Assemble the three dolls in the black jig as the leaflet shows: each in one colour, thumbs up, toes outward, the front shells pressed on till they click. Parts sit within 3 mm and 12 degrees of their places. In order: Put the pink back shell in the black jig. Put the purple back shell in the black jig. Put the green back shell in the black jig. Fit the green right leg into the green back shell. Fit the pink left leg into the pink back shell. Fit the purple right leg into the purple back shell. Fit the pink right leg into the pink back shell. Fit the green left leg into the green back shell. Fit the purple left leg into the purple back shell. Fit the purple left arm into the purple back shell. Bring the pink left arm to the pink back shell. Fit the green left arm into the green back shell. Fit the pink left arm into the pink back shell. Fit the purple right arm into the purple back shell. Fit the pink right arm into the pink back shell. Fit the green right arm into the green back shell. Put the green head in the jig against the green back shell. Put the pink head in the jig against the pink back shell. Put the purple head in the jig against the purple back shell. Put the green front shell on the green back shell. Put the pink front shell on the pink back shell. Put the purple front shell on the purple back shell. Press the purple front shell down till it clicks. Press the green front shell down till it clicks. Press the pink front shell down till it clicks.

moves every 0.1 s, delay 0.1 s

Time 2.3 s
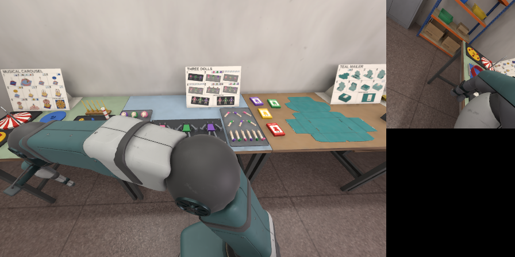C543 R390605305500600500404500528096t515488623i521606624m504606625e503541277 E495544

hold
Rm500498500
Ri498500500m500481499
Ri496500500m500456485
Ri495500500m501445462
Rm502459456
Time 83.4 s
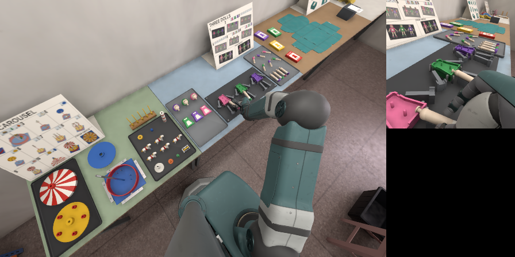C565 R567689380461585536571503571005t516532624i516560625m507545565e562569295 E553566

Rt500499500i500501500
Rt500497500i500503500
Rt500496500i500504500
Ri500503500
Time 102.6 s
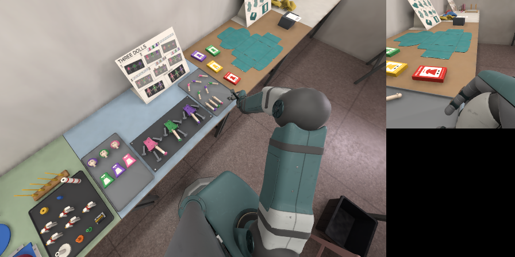C565 R558678388453576544575509565012t515528624i515566626m507544574e557565293 E553566

hold
R492503503500499500500
R483508508500497500500
R471515513500495500500
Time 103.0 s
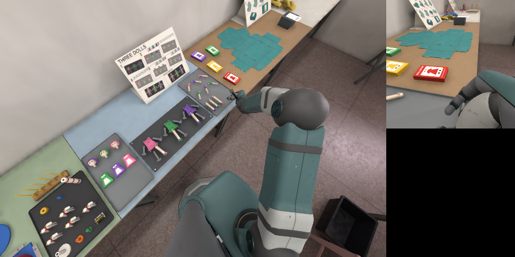C565 R555679389452576543574509567012t515528624i515566626m507544574e556567295 E553566

R464519515500494500500
R469523511500494500500
R479523507
R491523503501498500500
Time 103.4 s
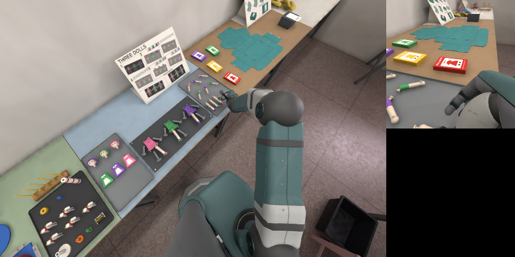C565 R543688394449577539569509572012t515528624i515566626m507544574e551575299 E553566

R496521501
R499516500
R500510500
R501505499
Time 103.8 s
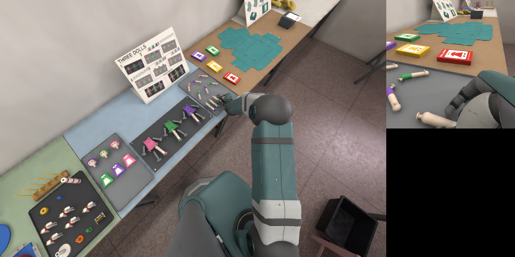C565 R542695394449576540569508572012t515528624i515566626m507544574e551581302 E553566

hold
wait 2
Rt500504500i500495500
hold
Ri500494500
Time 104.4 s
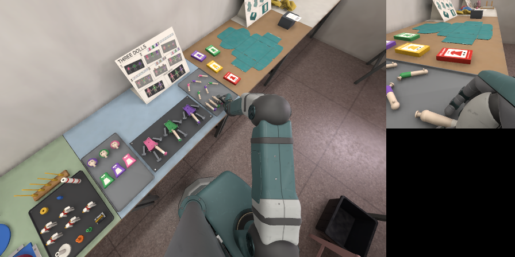C565 R542695394449576540569508572009t515530624i515564626m507544575e551581302 E553566

Rt500503500i501494500
Rt500499500i500499499
Rt500503499i501496498m500500499
Rt500504499m500500497
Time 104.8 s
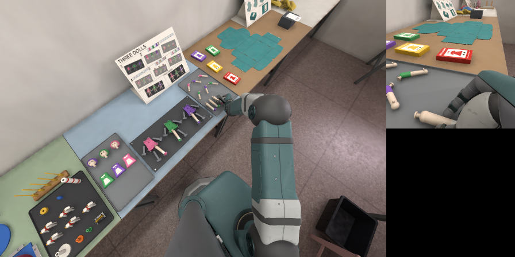C565 R542695394449576540569508572006t515531624i516560625m507544575e551581302 E553566

hold
Ri500498500m500500497
Rm500500497
R500498500m500500497
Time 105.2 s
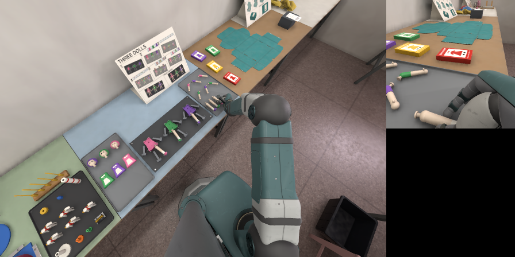C565 R542695394449576540569508572005t515532624i516560625m507544571e551581302 E553566

R500495500
R500488500i500496499
R501480500
R505473501500501500500
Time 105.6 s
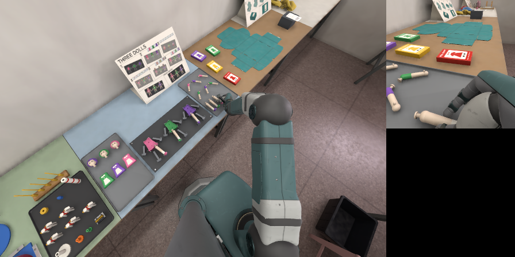C565 R542692394449576540569508572005t515532624i516560625m507544569e551578300 E553566

R513470503500502500500
R525473505499504500500
R537479507499506500500
R546483509500507500500
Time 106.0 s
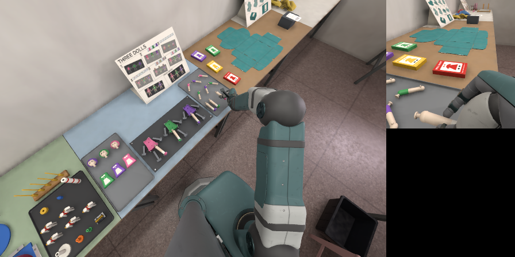C565 R549681396451577541572509569005t515532624i516559625m507544569e555571297 E553566

R550485508500508500500
R551485506500508500500
R551486504500508500500
R544488503500507500500
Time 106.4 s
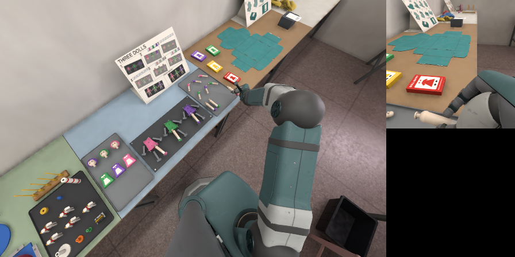C565 R569675399455577546579509561005t515532624i516559625m507544569e563569295 E553566

R533491501500505500500
R521494500500503500500
hold
hold
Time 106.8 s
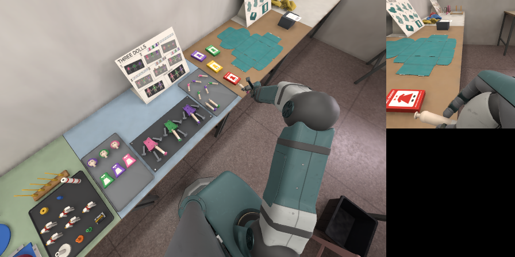C565 R581672400458577549583509556005t515532624i516559625m507544569e566569294 E553566

hold
Rt501504499
hold
B499500500
B494500501
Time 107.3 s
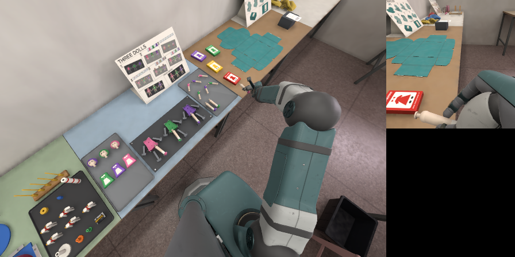C565 R581672400459577549583509556005t515532624i516559625m507544569e566569294 E553566

B487500502
B478500503
B471500504
B464500504
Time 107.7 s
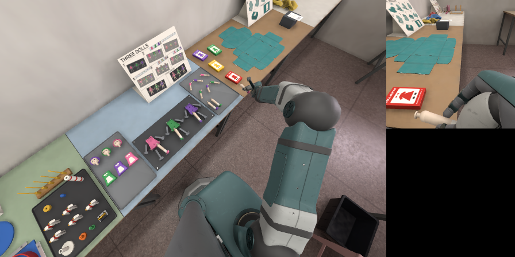C565 R581672399458577549583509556005t515532624i516559625m507544569e565569293 E553566

B459500505
B452500506
B446500507
B440500508
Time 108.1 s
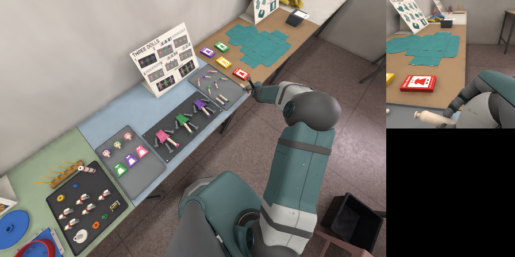C565 R581672399458577549583509556005t515532624i516559625m507544569e564569292 E553566

B436499508
B432499509
B429499508
B426499508
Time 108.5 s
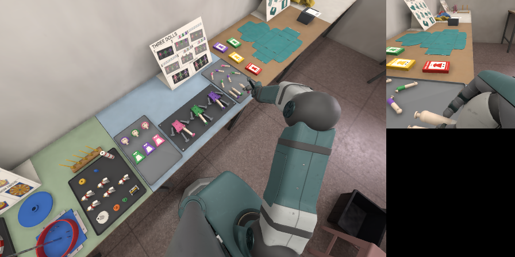C565 R581672400459577549583509556005t515532624i516559625m507544569e563569292 E553566

B424499508
B423499508
R501500500 B422500508
B423499509
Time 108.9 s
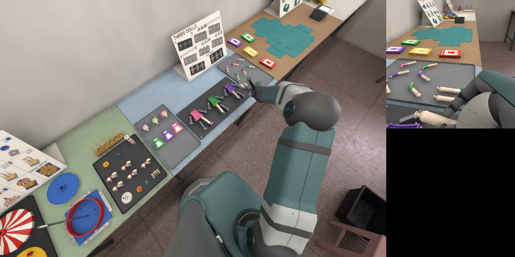C565 R581672399459577549583509556005t515532624i516559625m507544569e563569292 E553566

B424499510
B426499509
B428500507
B431500508
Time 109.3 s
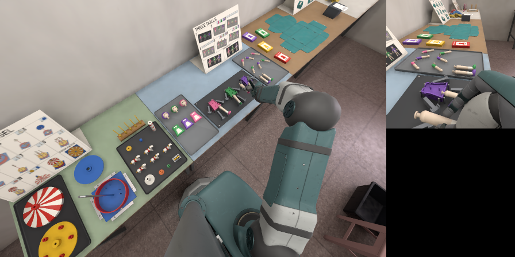C565 R581672400459577549583509556005t515532624i516559625m507544569e564569292 E553566

B435500508
B440499508
B445500508
B450500506
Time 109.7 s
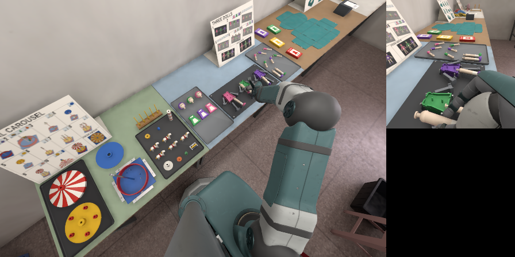C565 R581671400459577549583509556005t515532624i516559625m507544569e564569293 E553566

B456500505
B463500505
B470500504
B477500503
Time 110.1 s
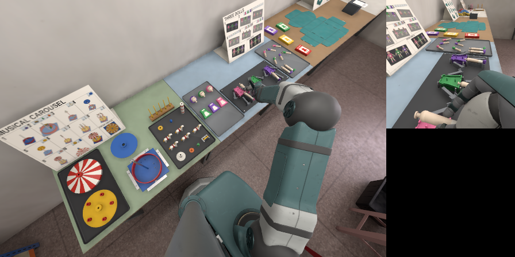C565 R581671400459577549583509556005t515532624i516559625m507544569e566569294 E553566

B484500502
B492500501
hold
hold
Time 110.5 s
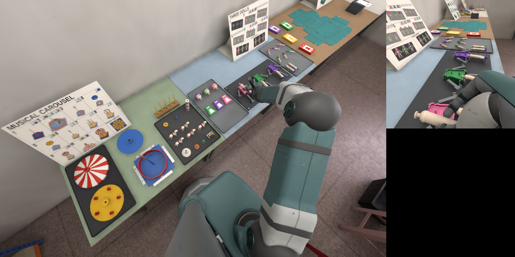C565 R581671400459577549583509556005t515532624i516559625m507544569e567569294 E553566

hold
hold
R507500499500501500500
R516500499500502500500
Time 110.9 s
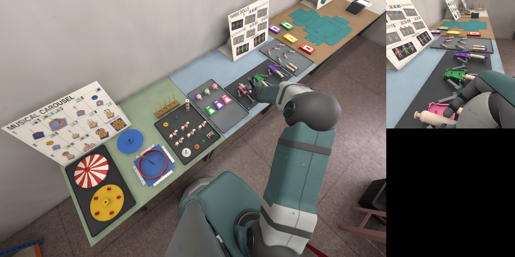C565 R581672400459577549583509556005t515532624i516559625m507544569e567569294 E553566

R528500499501504499500
R534499498501505499500
R532499498501505499500
R523500498
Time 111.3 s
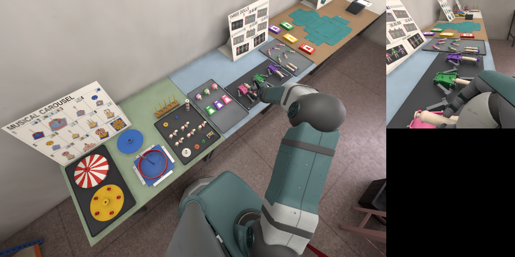C565 R592671399462576552586508551005t515532624i516559625m507544569e571570294 E553566

R513500498
R505500499500501500500
hold
R501500500
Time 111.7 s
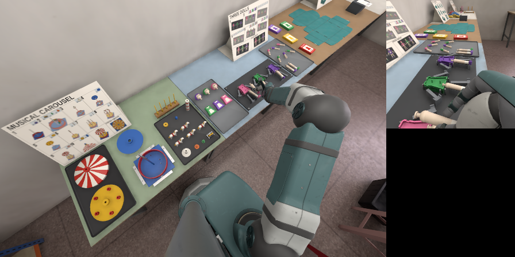C565 R597671399463576553587507549005t515532624i516559625m507544569e573571293 E553566

R501501500
R500506498
R498512497499500501500
R497519496498501502500
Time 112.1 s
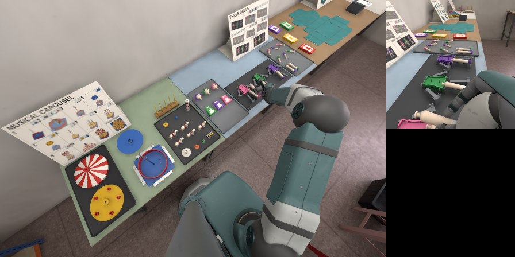C565 R597674398463577553587508549005t515532624i516559625m507544569e573572294 E553566

R498524496
R499526496
R500522498
R500516499
